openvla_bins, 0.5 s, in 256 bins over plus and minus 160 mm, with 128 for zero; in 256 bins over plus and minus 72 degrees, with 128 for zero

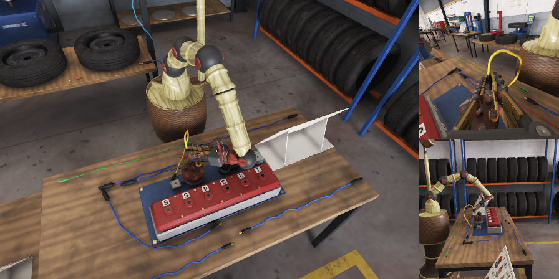R -89 56 1111, -85 -8 52, 43 -66 62, 14. Base. Camera 1059, 1 -66 -75

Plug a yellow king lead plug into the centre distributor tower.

151 144 109 132 101 117 1 128 128 128
